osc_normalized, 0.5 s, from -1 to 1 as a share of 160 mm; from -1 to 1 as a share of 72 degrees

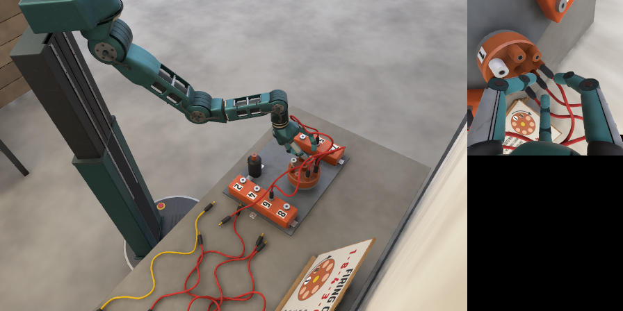R 667 -79 167, 65 -33 -68, 60 -32 73, 40, tips 0 -26 152, 22 13 152, -28 16 153. Base. Camera 468 -910 1180, -5 64 -77, 100 -1 -8

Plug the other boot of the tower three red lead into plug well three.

[-0.528, 0.044, 0.113, -0.189, 0.072, 0.227, 0.51, 0.000, 0.000, 0.000, 0.000, 0.000, 0.000, 0.037, -0.022, -0.007, 0.000, 0.000, 0.000]
